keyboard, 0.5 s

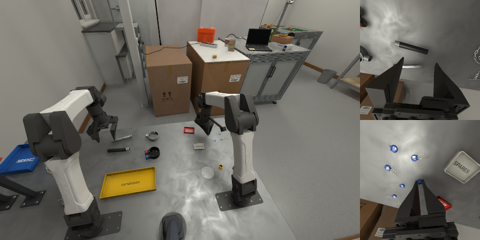R 178 619 535, 0 100 -1, -69 0 -72, 12. L -381 538 421, 2 100 -5, -99 1 -17, 75. Camera 650, 0 69 73, 100 0 0

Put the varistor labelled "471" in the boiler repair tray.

R> a75 r26 w34 i2 q16 x3
